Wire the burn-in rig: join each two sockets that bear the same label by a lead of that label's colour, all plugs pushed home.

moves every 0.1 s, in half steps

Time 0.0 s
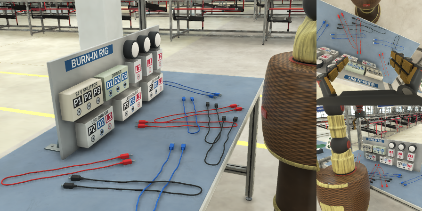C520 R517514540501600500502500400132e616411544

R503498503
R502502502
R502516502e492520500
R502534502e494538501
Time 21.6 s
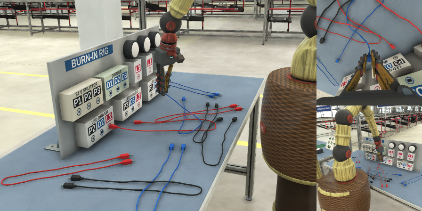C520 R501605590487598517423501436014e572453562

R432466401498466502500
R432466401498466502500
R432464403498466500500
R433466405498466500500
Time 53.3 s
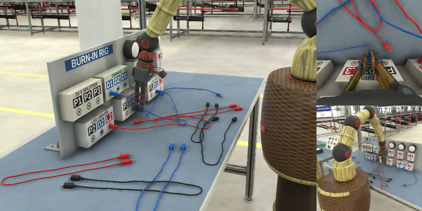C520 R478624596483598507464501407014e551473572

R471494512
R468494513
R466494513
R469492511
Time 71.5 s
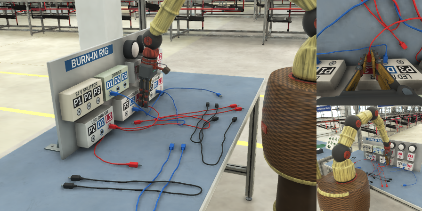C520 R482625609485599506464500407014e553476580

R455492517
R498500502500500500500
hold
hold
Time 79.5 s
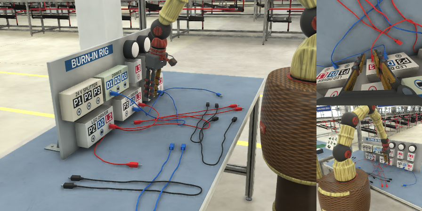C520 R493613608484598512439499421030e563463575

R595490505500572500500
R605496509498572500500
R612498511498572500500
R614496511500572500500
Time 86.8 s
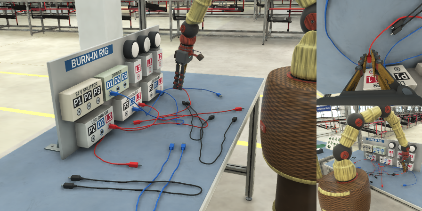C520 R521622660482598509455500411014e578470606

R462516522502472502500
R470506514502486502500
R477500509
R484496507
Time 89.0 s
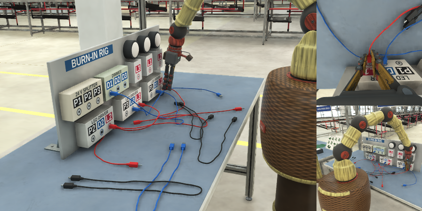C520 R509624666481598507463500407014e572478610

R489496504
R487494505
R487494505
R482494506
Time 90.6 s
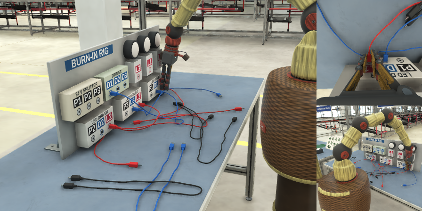C520 R505624667482598506463499407014e570481611

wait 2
R498498498502500502516
hold
R500498498
hold
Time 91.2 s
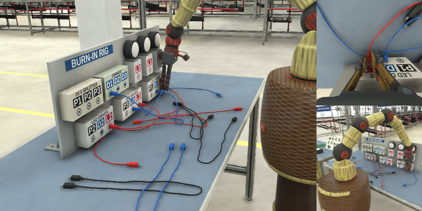C520 R505624667482598507463500407018e570481611

R502498498
R502496498
hold
R505492497
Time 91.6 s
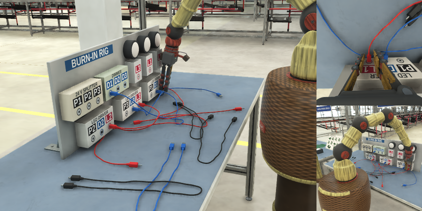C520 R505625667481598507463500407030e570480611

R510482494
R516468491
R530448486
R541436474498504500500
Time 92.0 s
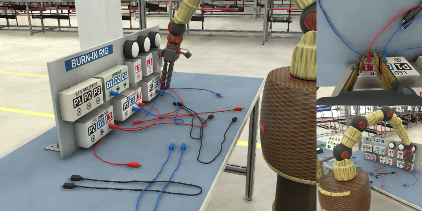C520 R508619666481598507463500407030e573475609

R544446440497518495500
R540470404495534493500
R535492383494542490500
R529498379494544490500
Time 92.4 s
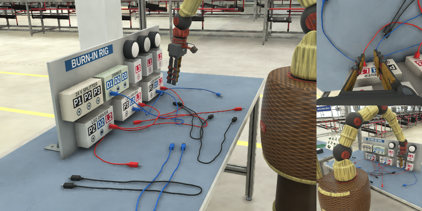C520 R516612650486599508446499416030e577464598

R529498379492546490500
R531498380490546492500
R531498382490546492500
R531500382489546493500
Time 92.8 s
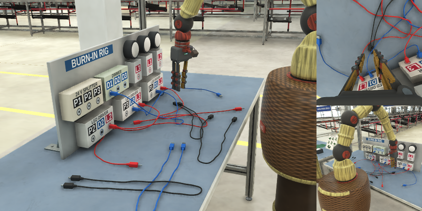C520 R522613626494600506422499438030e576458587

R527504387489544493500
R525512399489538495500
R517532432493524496500
R507548469496512499500
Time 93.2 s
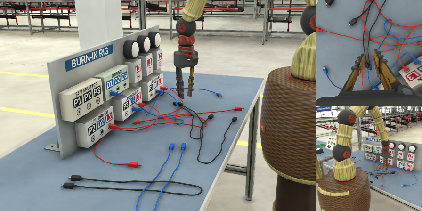C520 R527616606499600502408499460030e575456579

R502546490
R500530498
R502512500
R502504498
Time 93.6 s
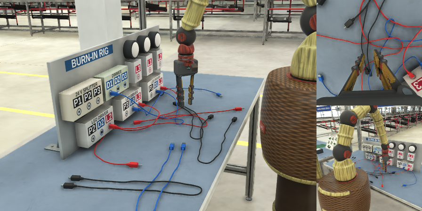C520 R527623605499600501408499462030e571461581

R502498498500500500500
hold
hold
hold
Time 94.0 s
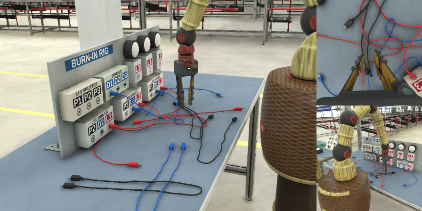C520 R527624605499600501408499462030e571461581

R503502497500500500486
R505510497498500500500
R507520497
R504524499
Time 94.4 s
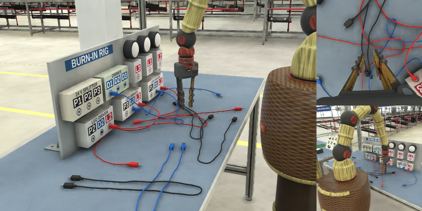C520 R527627605500600499408499462028e570463582

R504522499
R502516498
R503510497
R503504497
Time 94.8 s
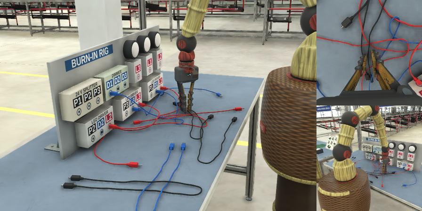C520 R527631605500600500408499462016e568466583

R500500498
hold
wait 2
R502498498
R502502498
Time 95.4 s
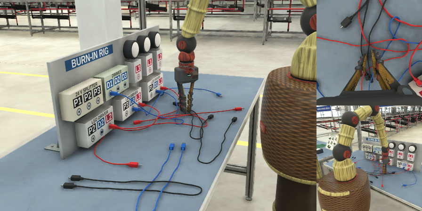C520 R527631605499600500408499462016e567467583

R502506498
R500506500
R502496498
hold
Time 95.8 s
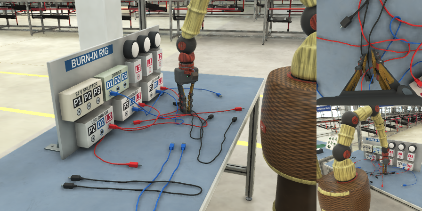C520 R527632605500600500408500462016e567467584

hold
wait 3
R502498498500500500484
hold
hold
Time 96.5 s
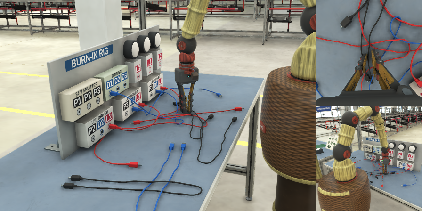C520 R528632605500600500408500462016e567467584

R500500500
hold
hold
hold
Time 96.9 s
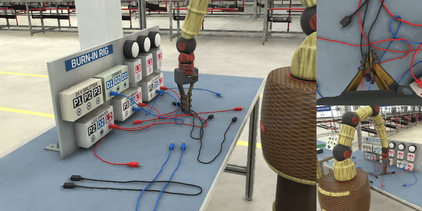C520 R527632605500600500408500462003e567468584

R503496497
hold
R502496498
hold
hold
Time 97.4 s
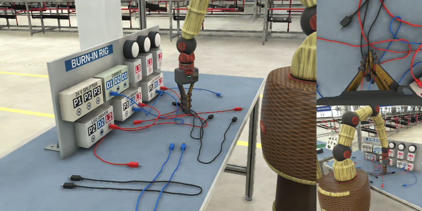C520 R527632605500600500408500462002e567468584

hold
R504482491
R508466483
R512454472500502500500
R518450465500504498500
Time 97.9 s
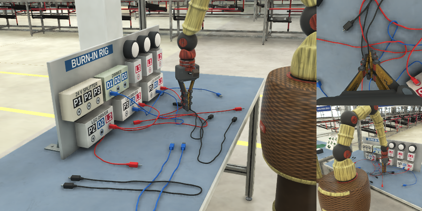C520 R529627602499600500407499462002e569463581

R519438469500512498500
R517428479500520498500
R516424493500530500500
R518428504498534500500
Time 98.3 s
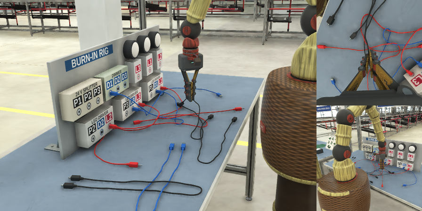C520 R532614598500600501403500475002e578453575

R525442524498542500500
R534460540498546500500
R541480552500548500500
R544490559502546498500
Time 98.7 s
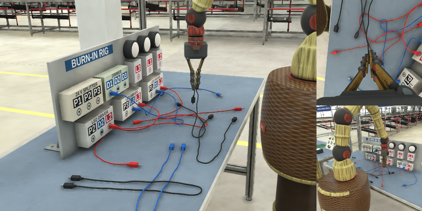C520 R538605605499600499400499506002e586447576

R548498562502546498500
R545502557500546498500
R534524538500538500500
R523546515502526500500
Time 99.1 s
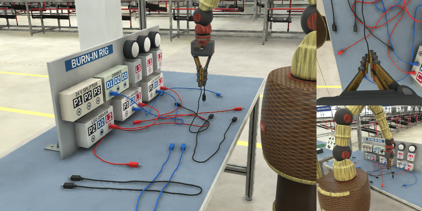C520 R546607617500600499407500536002e589449583

R510564490502514498500
R501566478
R496564472
R497558475
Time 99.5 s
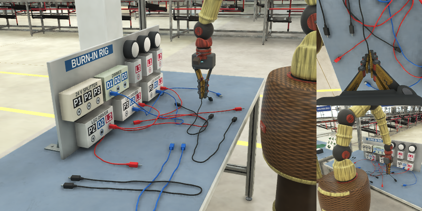C520 R547621614501600500409501542002e582457587

R498548481
R501540486
R502526492
R503516495
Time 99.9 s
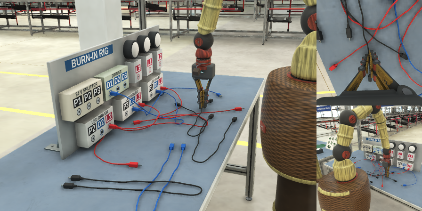C520 R546630611501600500409501542002e577463589

R500504498
hold
hold
R502498498
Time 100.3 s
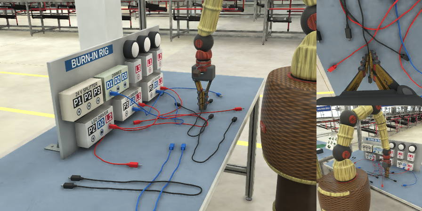C520 R546631611501600500409501542002e576464589

hold
hold
hold
R502496498500500502528
hold
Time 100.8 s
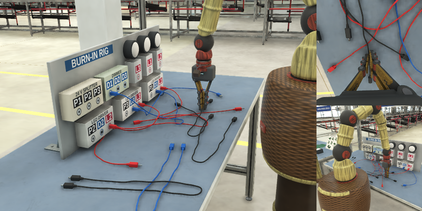C520 R546631611500600500409500542002e576464589

hold
hold
hold
hold
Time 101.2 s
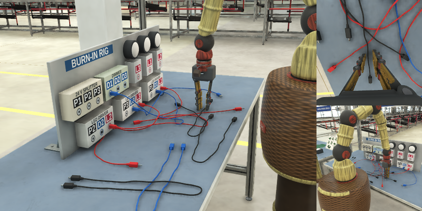C520 R546631611500600500409500542027e576464589

hold
hold
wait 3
R500490498
R500478498
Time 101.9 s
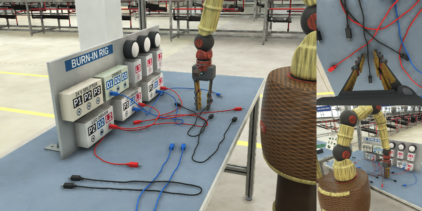C520 R546630611500600500409500542030e577463589

R502466498
R502458498
R505458497
R502462498
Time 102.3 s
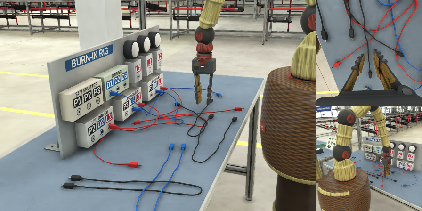C520 R546624611500600500409500542030e580458586

R502472498
R500482498
R500490498
hold
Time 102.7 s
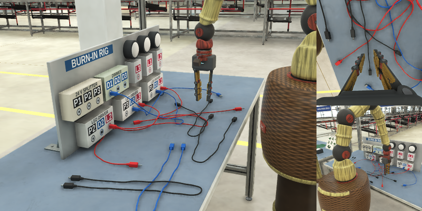C520 R546620611500600500409500542030e582456585

hold
R500496500502498498500
R488492508504486499500
R469488518507470497500
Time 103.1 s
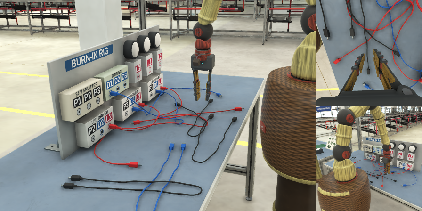C520 R545620612500600501408500538030e582456584

R455484527509456498500
R444482532511446496500
R436480537515438499500
R434480538515434499500
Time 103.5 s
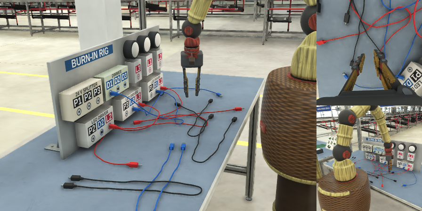C520 R532617619500600510400500497030e578457583

R436482537514436501500
R441486534514440503500
R453496526511450505500
R463502520509460504500
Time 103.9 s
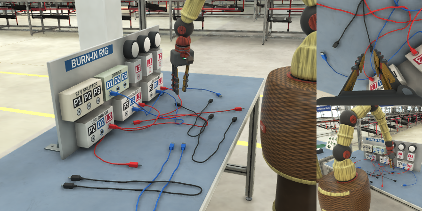C520 R521615626493598517409501458030e574459584

R479510512507472504500
R488510508505482503500
R498508502502492502500
R500504500
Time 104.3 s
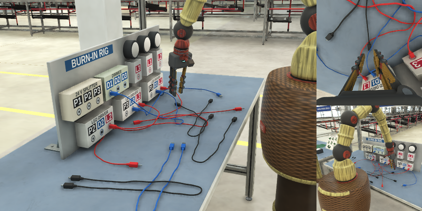C520 R518618628490598518414501448030e573461585

R502500498
hold
hold
R512502484500498500500
R521506472500496500500
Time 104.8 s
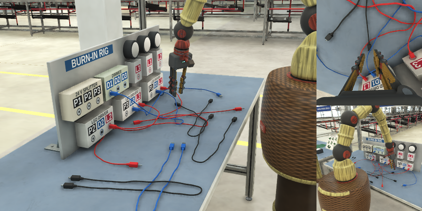C520 R519618627490598518414501448030e573461585

R532512460500494500500
R533512454500494502500
R535516453500494502500
R531518456500494502500
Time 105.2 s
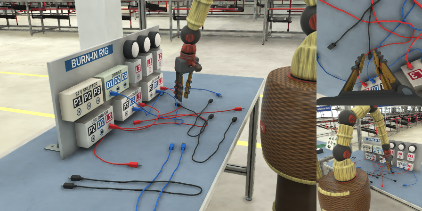C520 R525622618488598517417500445030e575461582

R521526470
R512528484
R505526495
R502516498
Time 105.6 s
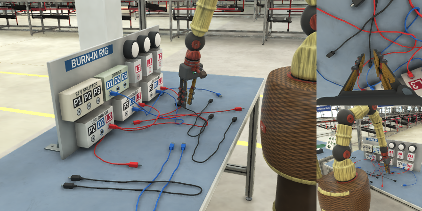C520 R528628614488598517418500443030e574465581

R497506505
R493500511
R487498520
R482498525
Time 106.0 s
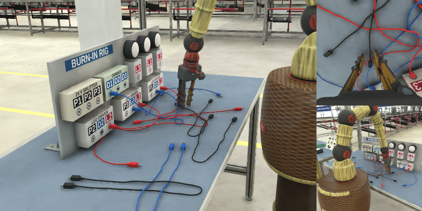C520 R527629616488598517418500443030e573466583

R479496528
R479496528
R479496528
R480496526
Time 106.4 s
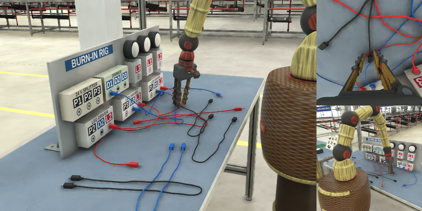C520 R522629623488598517418500443030e570467587

R481498529
R484500525
R496502507
R507502487
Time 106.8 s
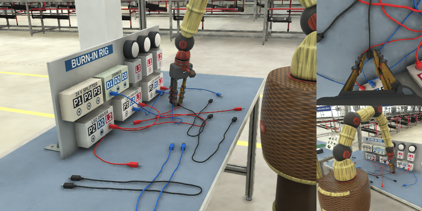C520 R518630628488598517418500443030e568469589

R516500475
R515498477
R514500483
R508500490
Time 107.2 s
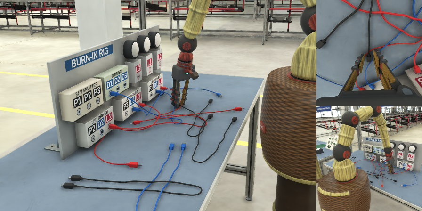C520 R521630624488598517418500443030e569468587

R506500493
hold
hold
R505500497500500500470
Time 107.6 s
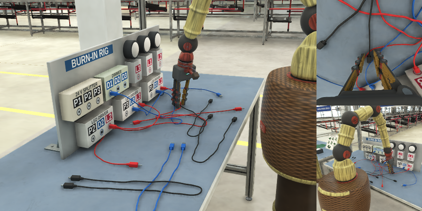C520 R521630623488598517418499443030e569468587

hold
hold
hold
hold
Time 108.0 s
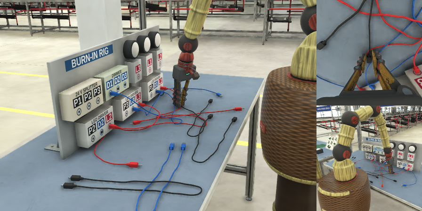C520 R521631623488598517418499443016e569468587

hold
R502498498
hold
hold
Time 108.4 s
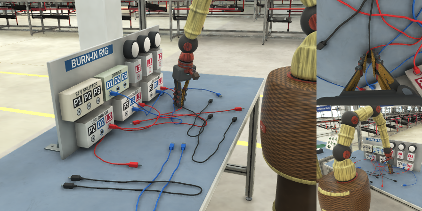C520 R521631623488598517418499443014e569468587

hold
hold
hold
R500472500500496498500
R495446505502490498500
